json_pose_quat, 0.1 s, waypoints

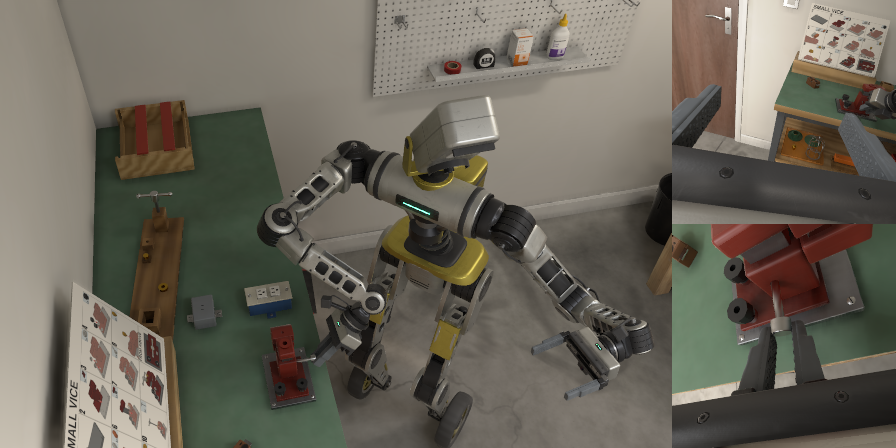R 462 -60 55, 63 -35 -69, -67 -69 -26, 16. L 326 445 250, 82 -57 -7, -58 -81 -4, 110. Base. Camera 1241 494 1497, -59 -38 -71, -55 84 0
{"right": {"position": [0.462, -0.060, 0.055], "rotation": [0.028, 0.831, -0.392, 0.394], "gripper": 0.016}, "left": {"position": [0.326, 0.445, 0.250], "rotation": [0.191, 0.692, -0.237, 0.655], "gripper": 0.110}, "base": [0.000, 0.000, 0.000]}

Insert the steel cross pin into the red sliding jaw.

{"right": {"position": [0.464, -0.062, 0.055], "rotation": [0.028, 0.831, -0.390, 0.395], "gripper": 0.000}}
